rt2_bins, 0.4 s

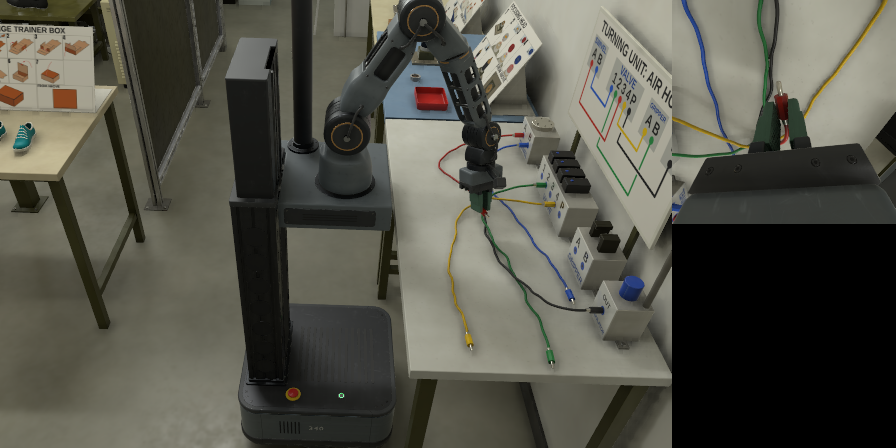R 410 -55 944, 12 -26 -96, -90 -43 0, 14. Base. Camera 38 -1249 1843, 0 77 -63, 100 2 3

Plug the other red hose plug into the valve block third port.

0 155 152 128 127 129 185 255 128 128 128
